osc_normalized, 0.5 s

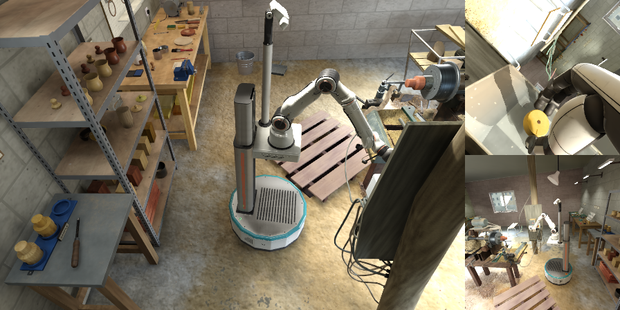R 694 -346 244, 15 -99 -1, 96 15 -25, 50, tips 21 29 177, 35 101 179, 9 100 178, -14 61 79, -33 60 72. Base. Camera 74 -1333 1387, -17 67 -72, 98 19 -5

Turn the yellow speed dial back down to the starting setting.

[0.000, 0.000, 0.000, 0.000, 0.000, 0.000, 0.18, 0.000, 0.004, 0.000, -0.006, 0.009, 0.000, -0.001, 0.017, 0.000, -0.004, -0.018, 0.052, 0.015, -0.021, 0.046, 0.000, 0.000, 0.000]
